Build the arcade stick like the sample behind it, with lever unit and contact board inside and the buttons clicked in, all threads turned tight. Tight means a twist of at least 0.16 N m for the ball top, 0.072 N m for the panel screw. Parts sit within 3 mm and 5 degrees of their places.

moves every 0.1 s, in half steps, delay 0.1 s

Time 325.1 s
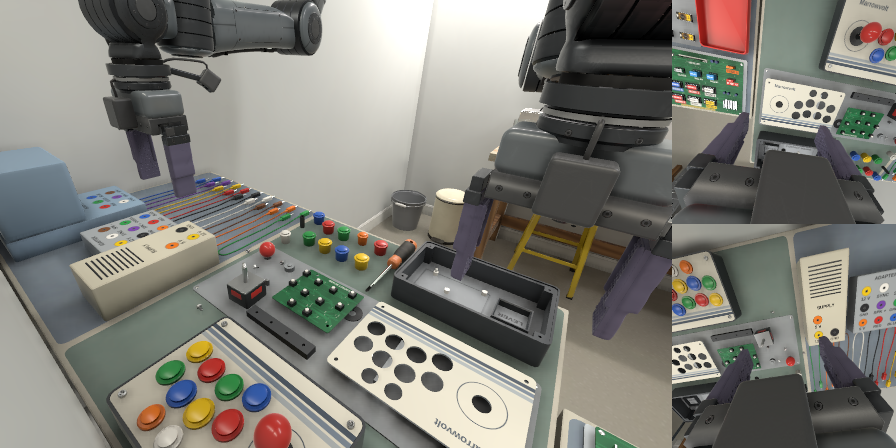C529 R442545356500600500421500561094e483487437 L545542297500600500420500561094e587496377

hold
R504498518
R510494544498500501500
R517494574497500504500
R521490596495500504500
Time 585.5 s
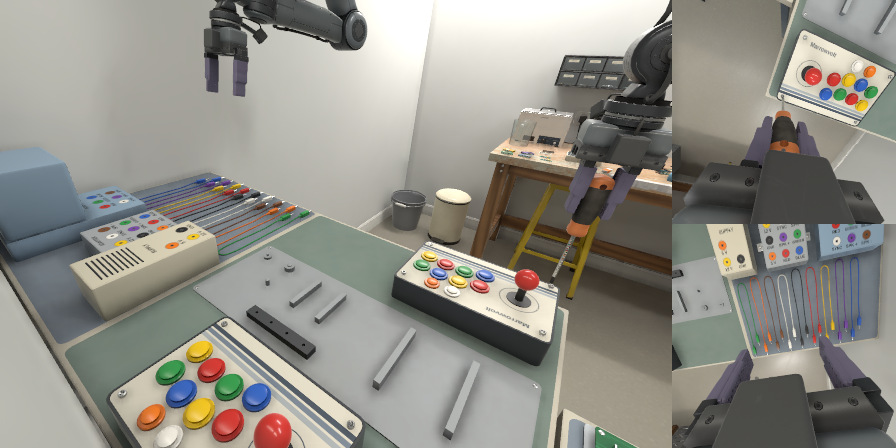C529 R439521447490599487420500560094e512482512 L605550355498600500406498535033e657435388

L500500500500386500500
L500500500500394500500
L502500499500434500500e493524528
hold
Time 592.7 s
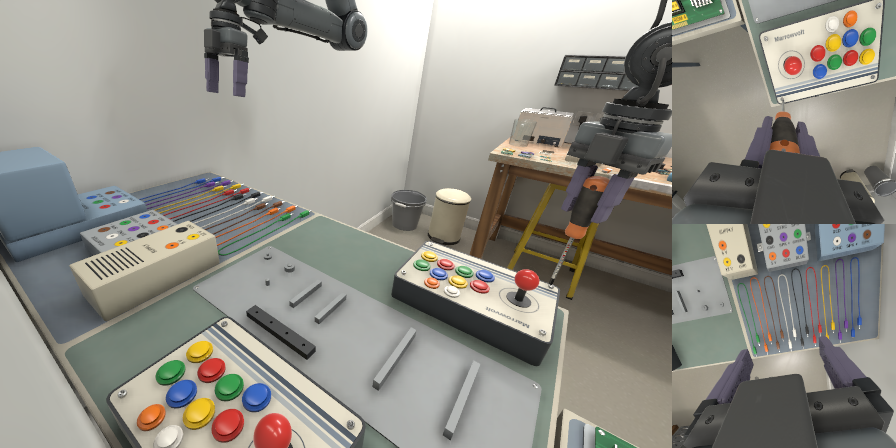C529 R439522447490599487420500560094e512482512 L604550355496600500462498592032e651420365

L505508502497616499500
L505508502497616499500
L503508501497616499500
L503508501497616499500
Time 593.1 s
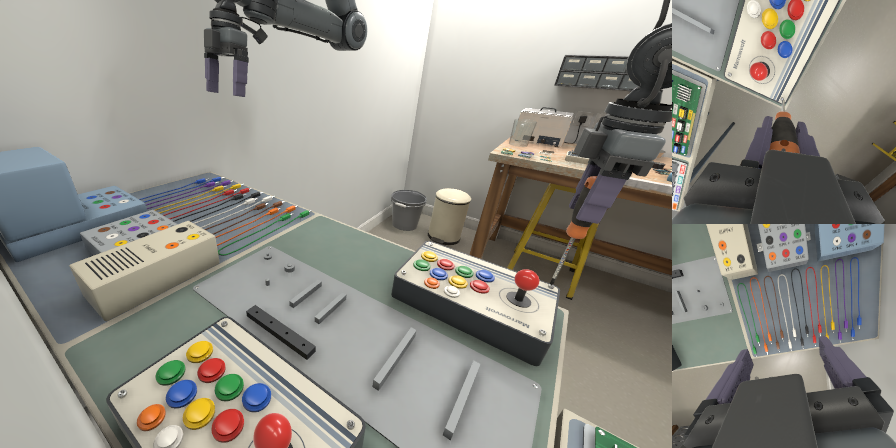C529 R439521447490599487420500560094e512482512 L604550356497600503546498589032e649419363

L502508499497616499500
L502508499498616501500
L502508499498616501500
L502508499498614501500
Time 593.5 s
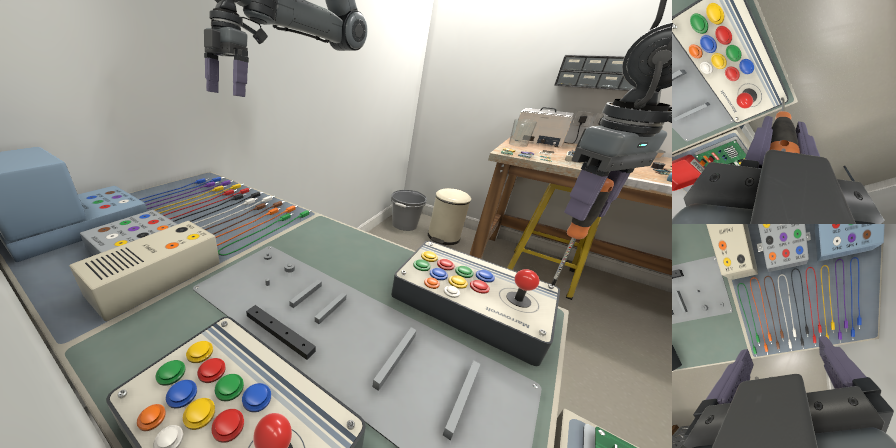C529 R439521447490599487420500560094e512482512 L605551356501600504598498522032e649421363

L500508500498616501500
L500508500499616503500
L499508498499616503500
L497506499499608503500
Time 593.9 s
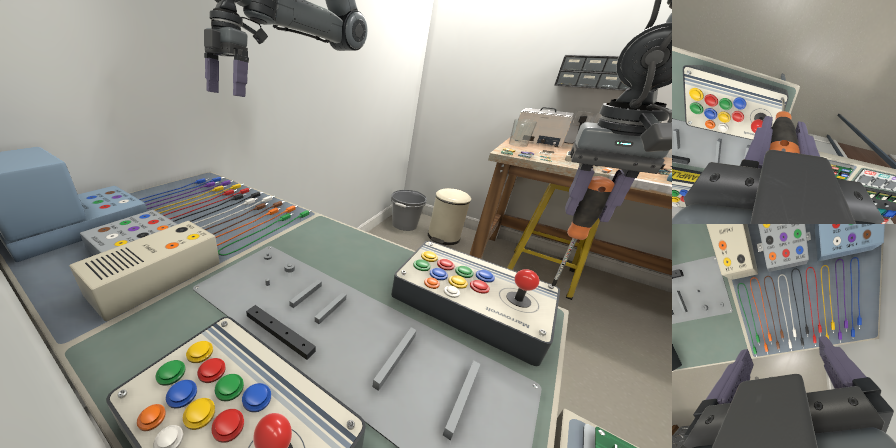C529 R439521447490599487420500560094e512482512 L606551355504600502579498439032e649421363

L497500499499566503500
L498496501501516502500
L500494500500456500500
L498496501500410500500
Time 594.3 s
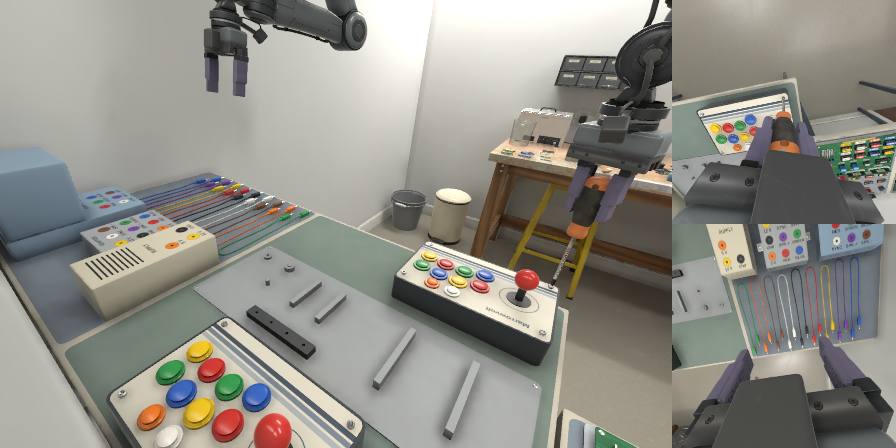C529 R439521447490599487420500560094e512482512 L605550355503600501555499417032e648420362

L499498503500390500500
L501500502500386500500
L498500501500386500500
L497500499500386500500
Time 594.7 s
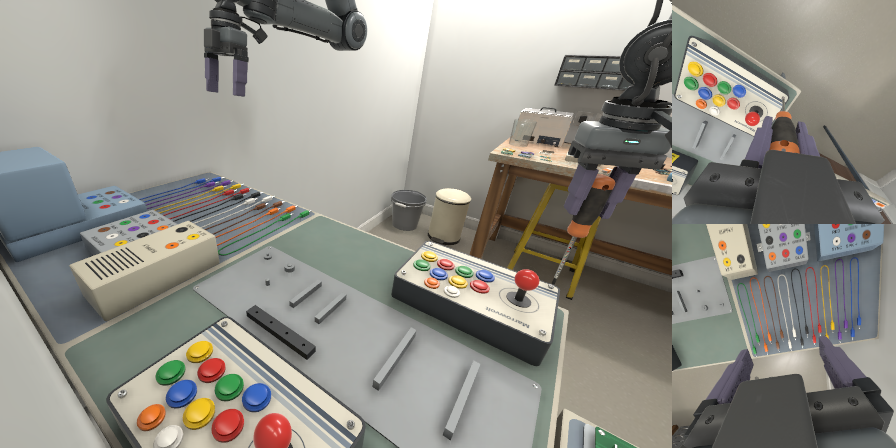C529 R439521447490599487420500560094e512482512 L605550356502600503599499484032e648419362

L497500499499386498500
L500500500500386500500e504498505
L498500501500386500500
L500500500500386500500
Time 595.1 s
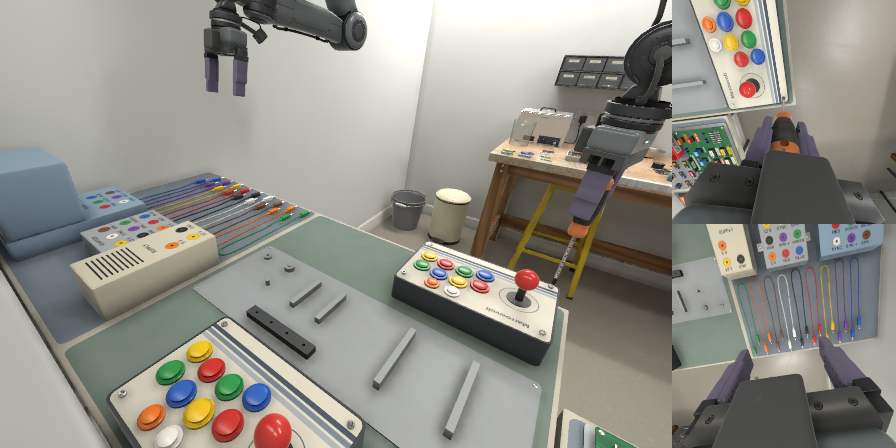C529 R439521447490599487420500560094e512482512 L605550356499600503576499565032e648418362

L496498497498386501500
L499498498500386500500
L499500498500386500500
L499500498500386500500
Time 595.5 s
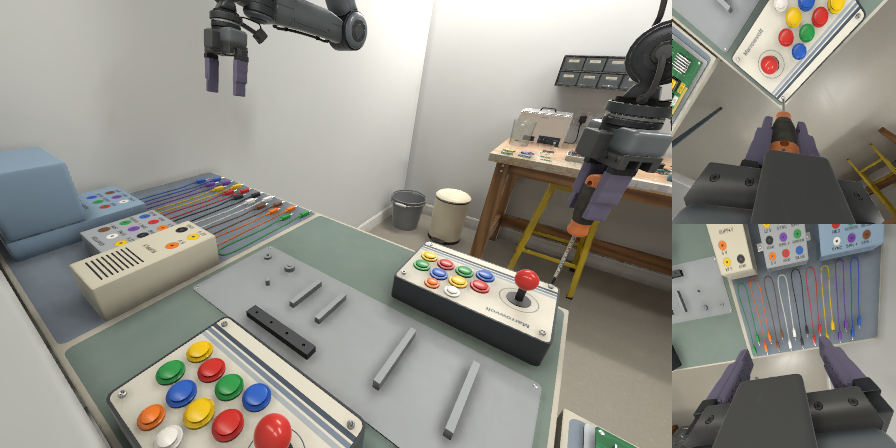C529 R439521447490599487420500560094e512482512 L604550355497600501499499600032e648417362

L502500499500384500500
L502500499500386500500
L499500498500386500500
L499500498500386500500
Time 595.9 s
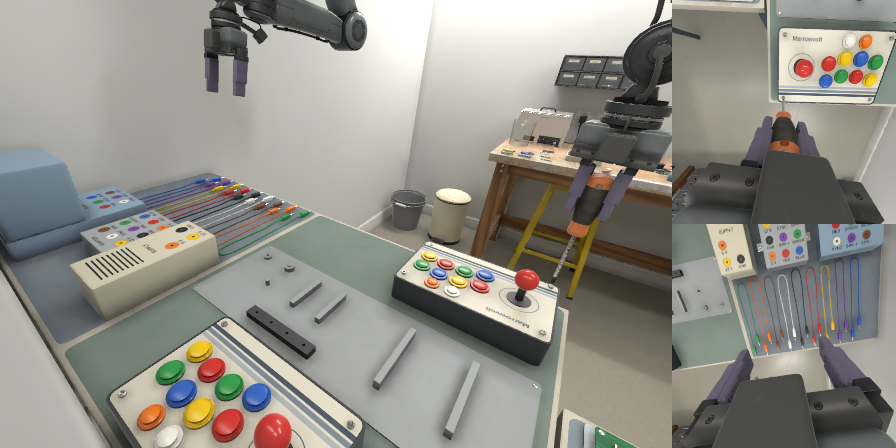C529 R439521447490599487420500560094e512482512 L605550355498600498423499564032e648417362

L502500499500386500500
L503500501500386500500
L502500499498384501500
L500498500498392501500
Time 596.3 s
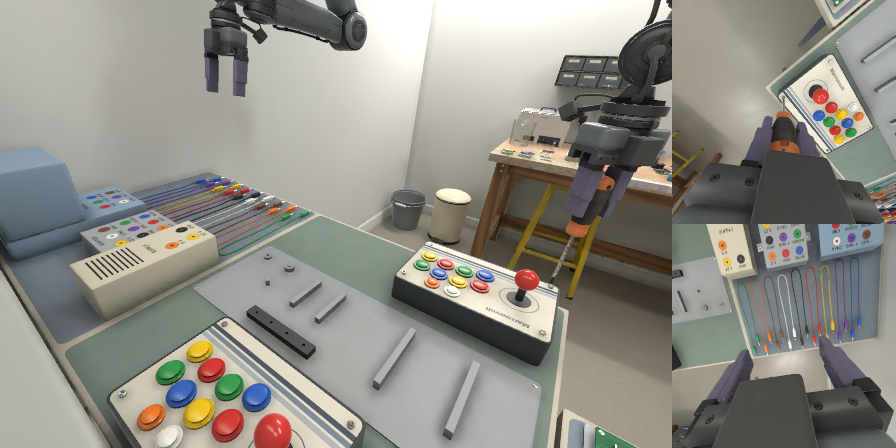C529 R439521447490599487420500560094e512482512 L605550355500600497402499482032e649418363

L500498500500434500500
L500500500500478500500
hold
hold
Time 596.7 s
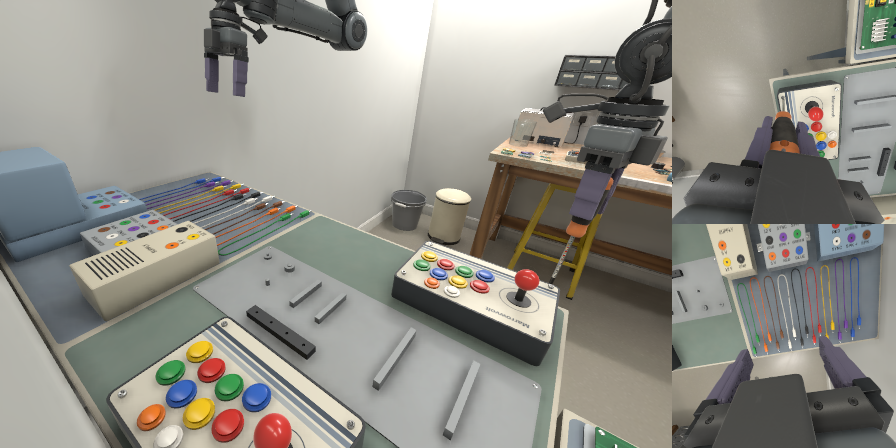C529 R439521447490599487420500560094e512482512 L605550355501600496417499445032e650419364

L502506499
L502512499500510500500
L500508500500550500500
L496504502500590500500
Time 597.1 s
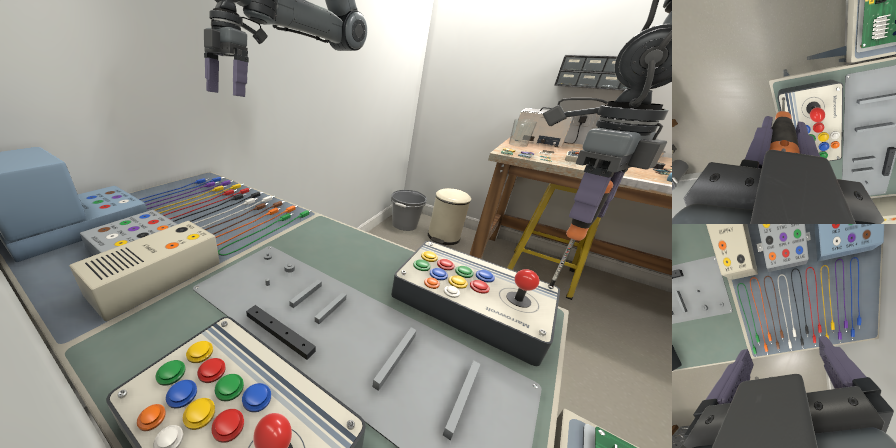C529 R439521447490599487420500560094e512482512 L605551355501600496412499452033e650421365

L496502502500608500500
L496502502501612502500
L496502502503614501500
L496502502502614499500
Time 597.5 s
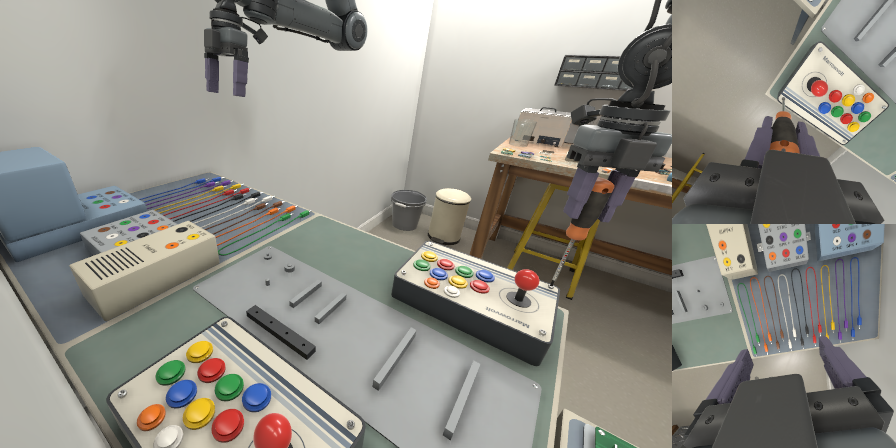C529 R439522447490599487420500560094e512482512 L605551355498600496405499531032e649419363

L497504504500614500500
L499502503501616502500
L499502503503616501500
L499502503502614499500
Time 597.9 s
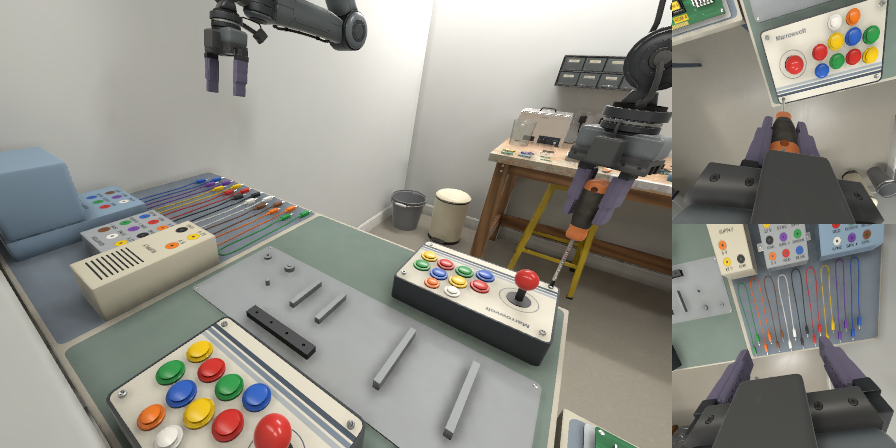C529 R439521447490599487420500560094e512482512 L605551355496600499463499593032e649418362

L500502504500614500500
L502502504500614500500
L502502504500614500500
L502502504500616500500
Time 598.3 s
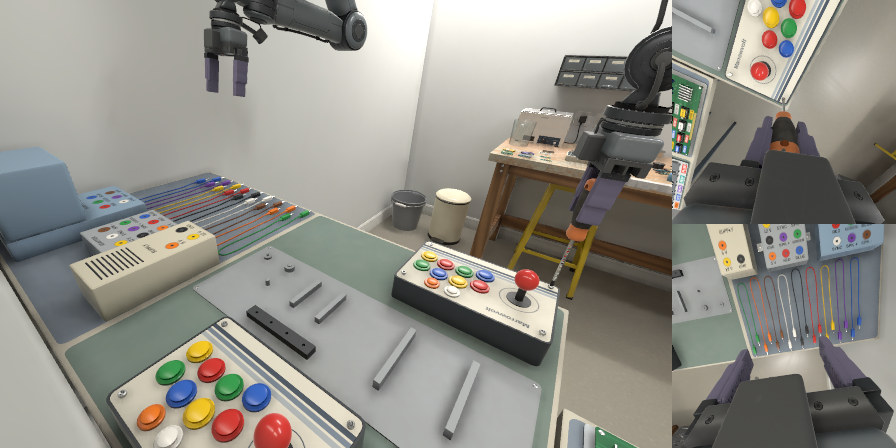C529 R439521447490599487420500560094e512482512 L604551355497600502546499589032e649419362

L503502501500616500500
L503502501500614500500
L503502501500614500500
L502502499499614498500
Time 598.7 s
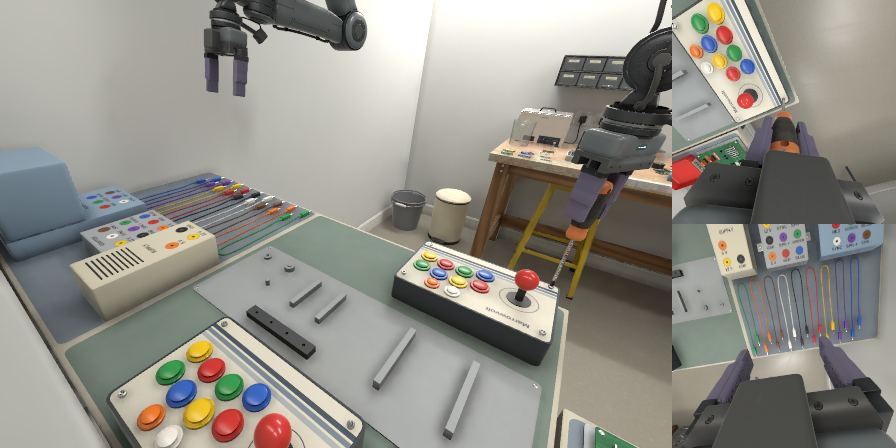C529 R439521447490599487420500560094e512482512 L605551356500600504598499521032e648420362

L502502499499614498500
L502502499500614500500
L502502499500614500500
L501500497500608500500
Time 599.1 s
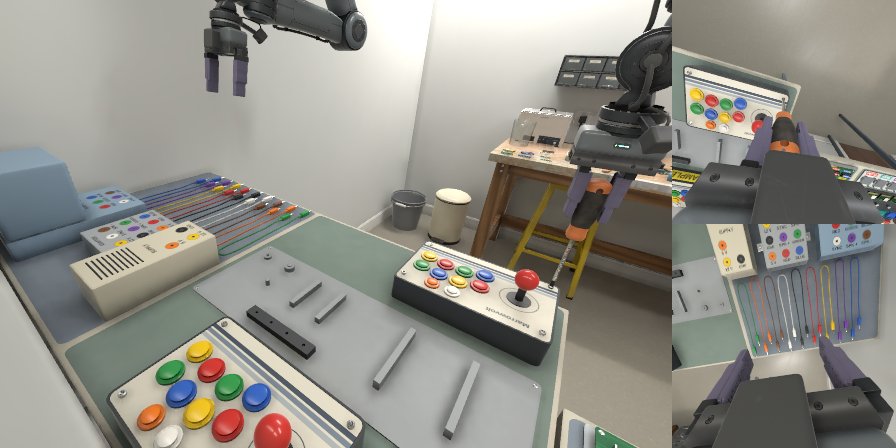C529 R439521447490599487420500560094e512482512 L605551356503600502579499439032e648421362

L501494497500566500500
L499488498500514500500
L500490500500456500500
L499498503500410500500
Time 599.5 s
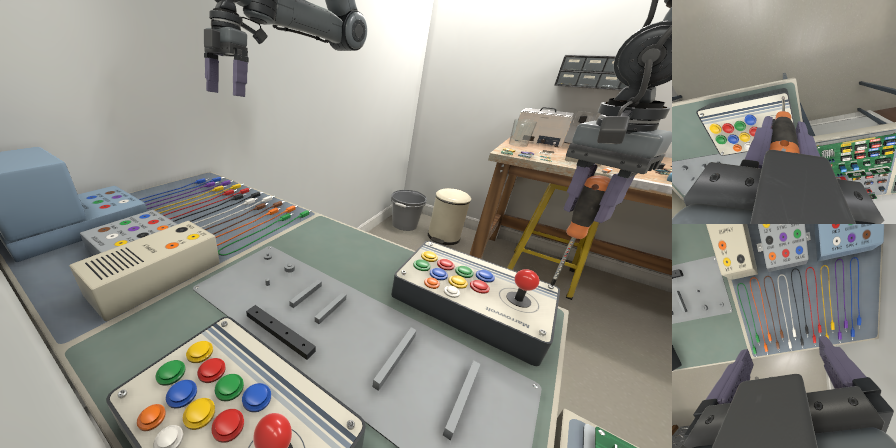C529 R439521447490599487420500560094e512482512 L605550355504600501555499417032e648420361

L498500501500390500500
L500500500500386500500
L500500500500386500500
L498500501499386498500
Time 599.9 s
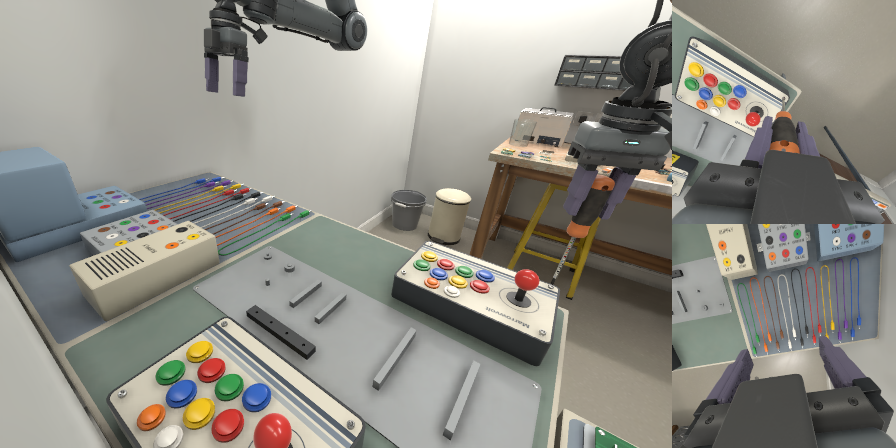C529 R439521447490599487420500560094e512482512 L605550356501600504599499484032e648419361

L497498499499386498500
L497498499498386501500
L499500498498386501500
L500500500500384500500
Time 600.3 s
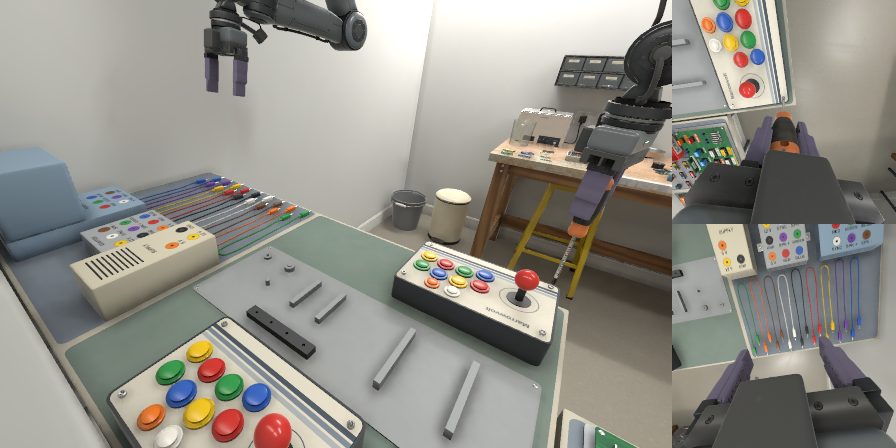C529 R439521447490599487420500560094e512482512 L605550356499600503576499565032e648418361

L499500498500384500500
L499500498500386500500
L499500498500386500500
L502498499500386500500
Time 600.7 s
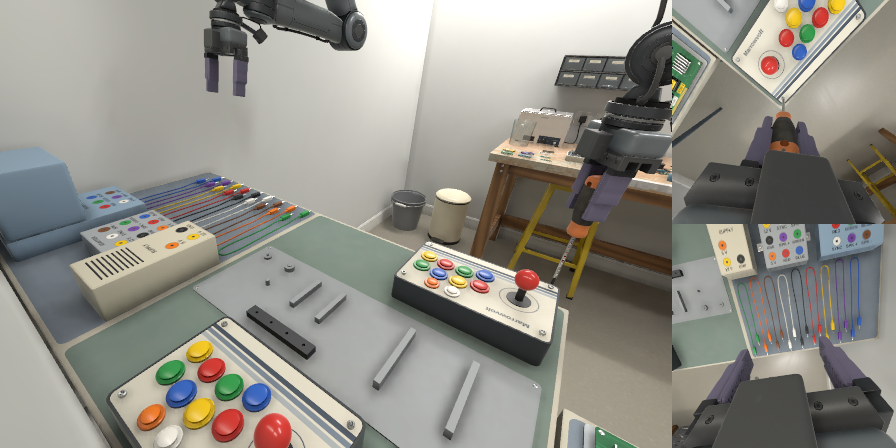C529 R439521447490599487420500560094e512482512 L604550355497600501499499600032e648417360

L501498497500386500500
L499500498500386500500
L500500500500386500500
L502500499498386501500
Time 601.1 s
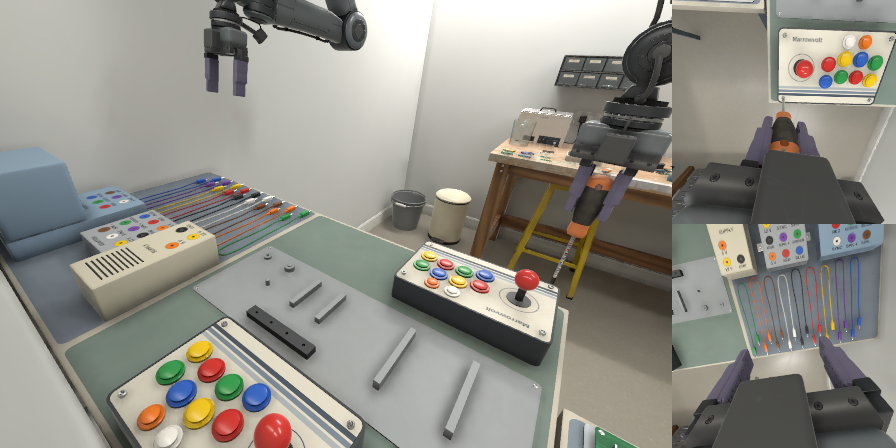C529 R439521447490599487420500560094e512482512 L604550355497600498423499564032e648416360

L502500499498386501500e506506508
L500500500500386500500
L503500501500384500500
L501498497498392501500
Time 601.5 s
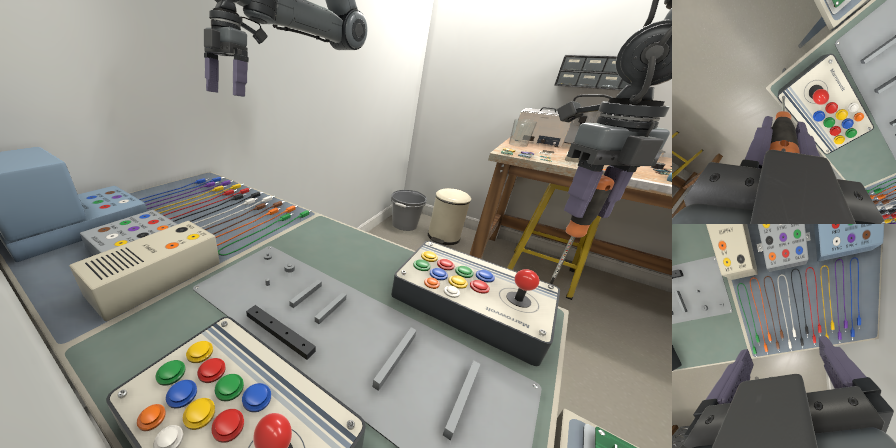C529 R439521447490599487420500560094e512482512 L605550355500600496402499482032e648418362

L502498499500434500500
L500500500501478502500
hold
L501500502500500500500
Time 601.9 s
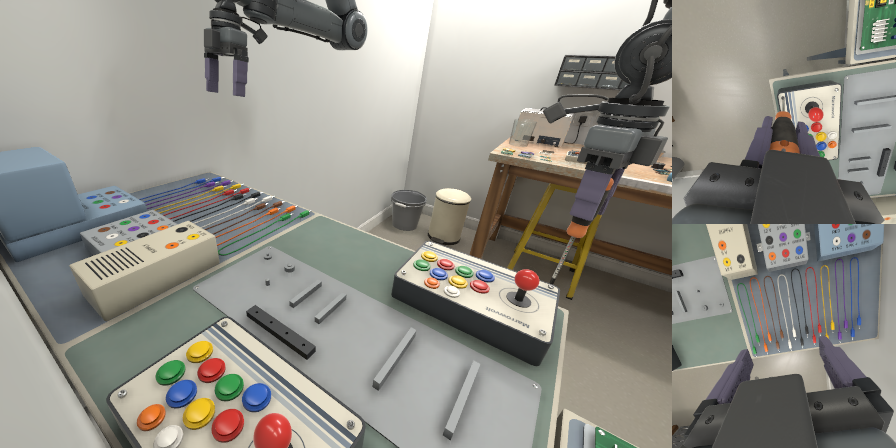C529 R439521447490599487420500560094e512482512 L605550355501600496417499445032e649418362

hold
L500500500
L499506498500502500500
L499512498500510500500
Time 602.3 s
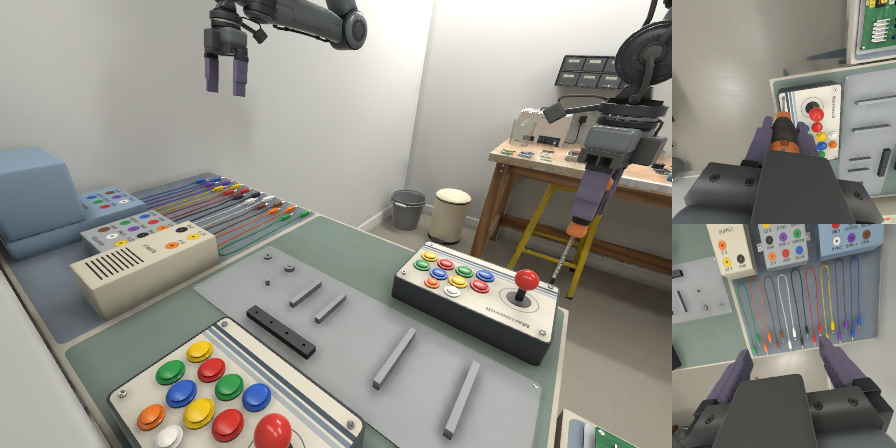C529 R439521447490599487420500560094e512482512 L605550355501600496417499445032e649418362

L498508501500548500500
L498502501500590500500
L498502501501608502500
L498502501501612502500
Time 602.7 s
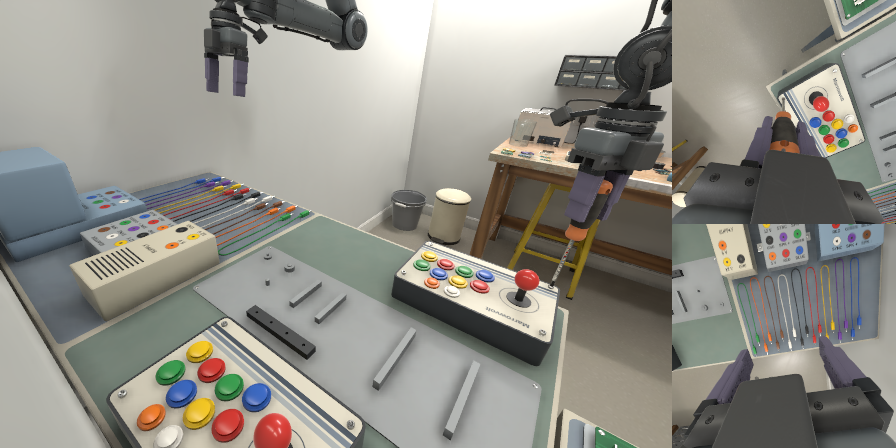C529 R439521447490599487420500560094e512482512 L605551355500600496401499488032e649420363

L496502502500614500500
L496502502502614499500
L496502502502614499500
L499502503501616502500
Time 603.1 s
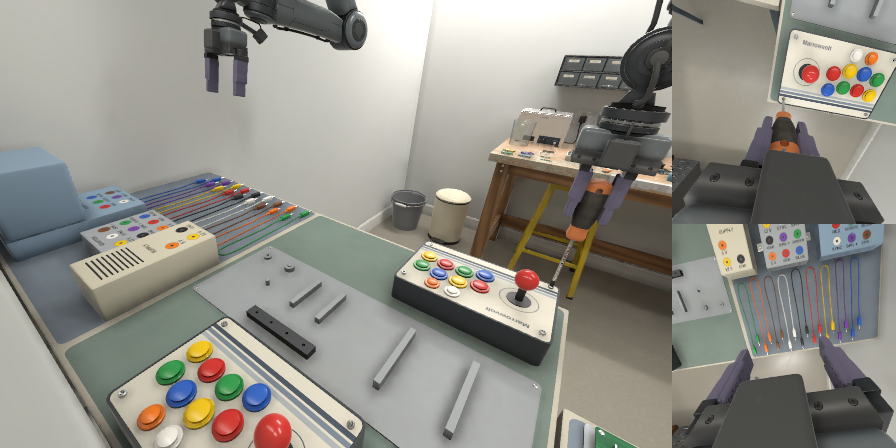C529 R439521447490599487420500560094e512482512 L605551355497600498426499568032e648418362

L500502504501616502500
L500502504500614500500
L500502504500614500500
L501502502502614499500
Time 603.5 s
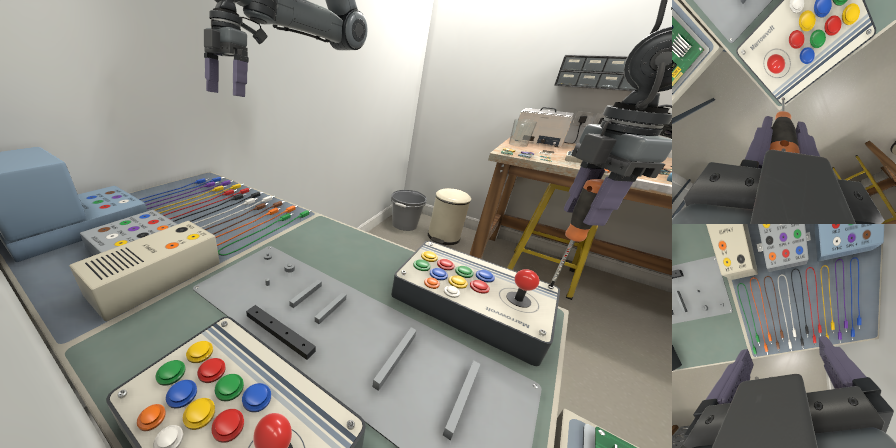C529 R439521447490599487420500560094e512482512 L604552355496600501505500600032e648418362

L501502502502614499500
L502502504500614500500
L502502504500614500500
L503502501500614500500
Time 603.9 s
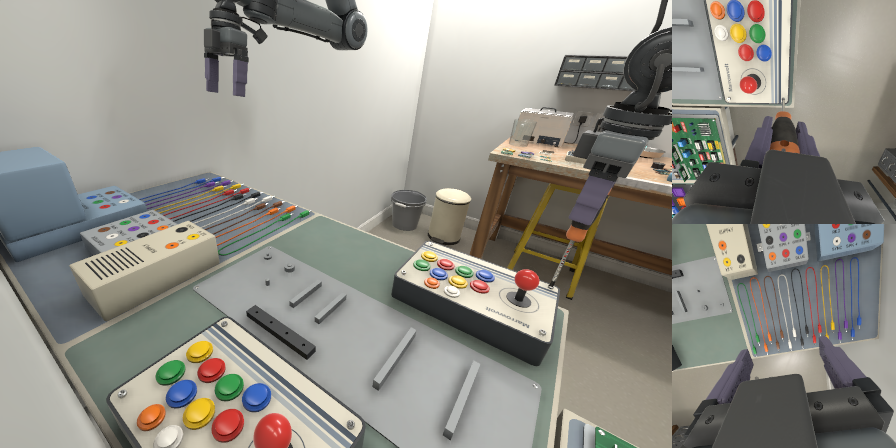C529 R439521447490599487420500560094e512482512 L605552356499600503579499561032e648419362

L503502501500616500500
L503502501500614500500
L502502499500614500500
L502502499500614500500
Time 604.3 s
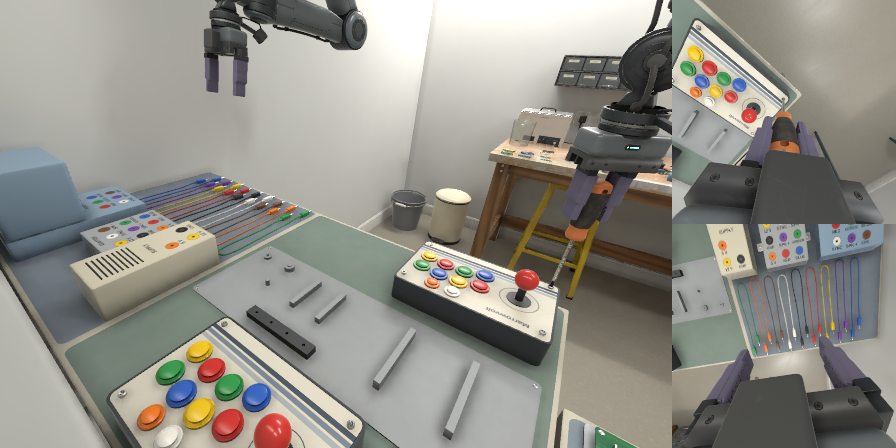C529 R439521447490599487420500560094e512482512 L605552356502600503598499479032e648421362

L502502499500616500500
L501500497500608500500
L499494498500566500500
L500490500500514500500
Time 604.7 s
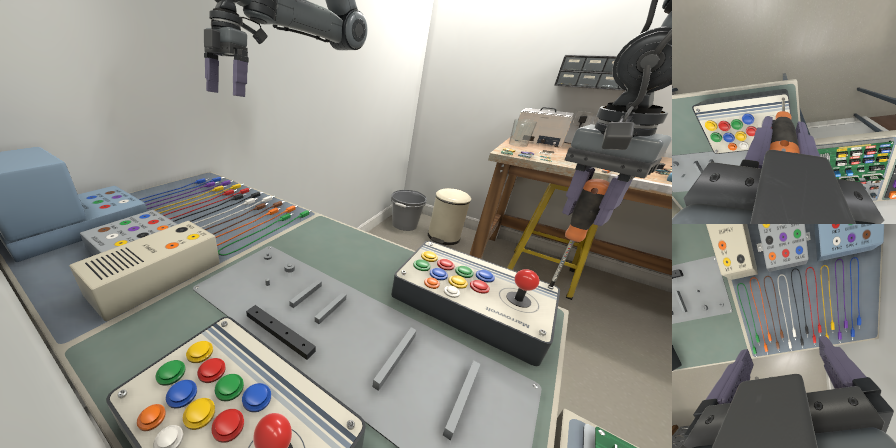C529 R439521447490599487420500560094e512482512 L605552355504600501552499415032e648421362

L500490500500454500500
L498496501500408500500
L498500501500390500500
L500500500500386500500
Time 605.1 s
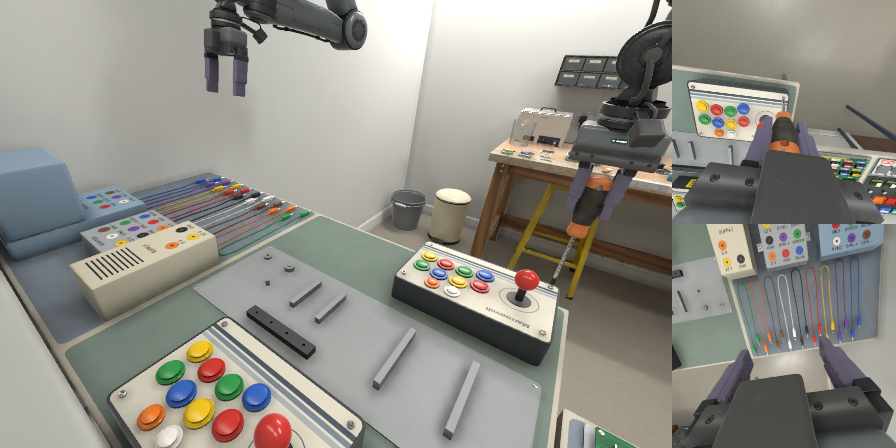C529 R439521447490599487420500560094e512482512 L605550356503600503583499444032e647419361

L500498500500386500500
L497498499499386498500
L497500499499386498500
L498500501500386500500
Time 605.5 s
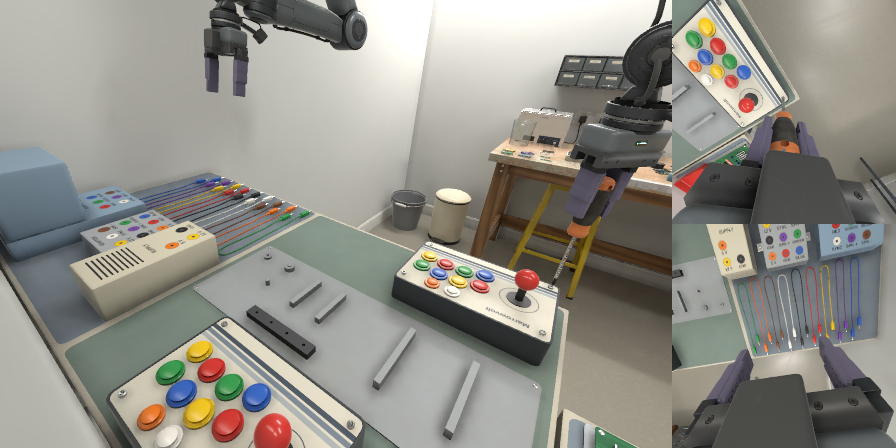C529 R439521447490599487420500560094e512482512 L605550355501600504596498527032e647419361

L500500500498386501500
L499500498498386501500
L500500500500386500500
L500500500500386500500
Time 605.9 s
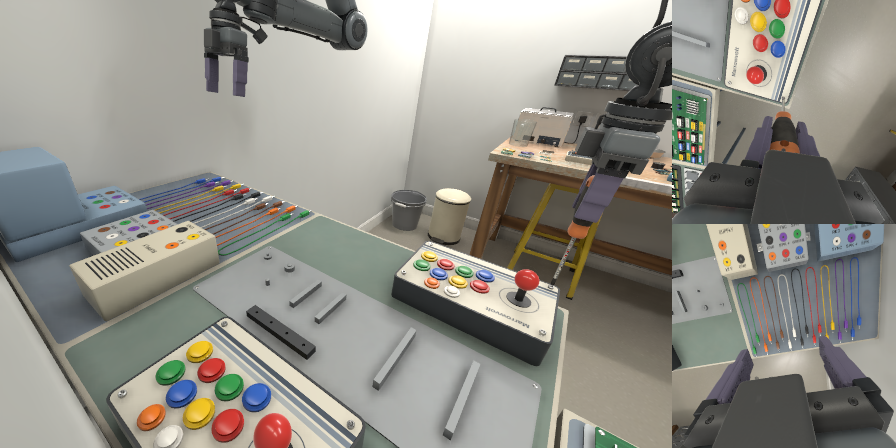C529 R439521447490599487420500560094e512482512 L605550355497600502541499591032e647417360

L499500498500386500500
L499500498500386500500
L501498497500386500500
L502498499500386500500
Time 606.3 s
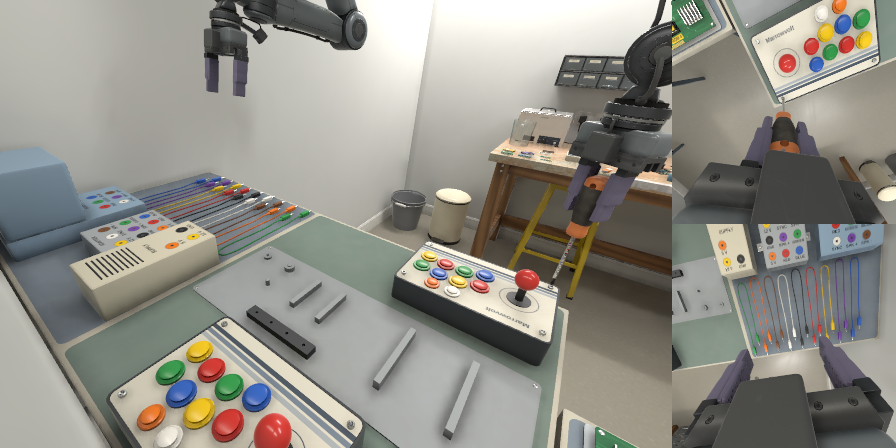C529 R439521447490599487420500560094e512482512 L604550355497600499457499590032e648416360

L501500497500386500500
L499500498500386500500
L502500499500384500500
L502500499498386501500
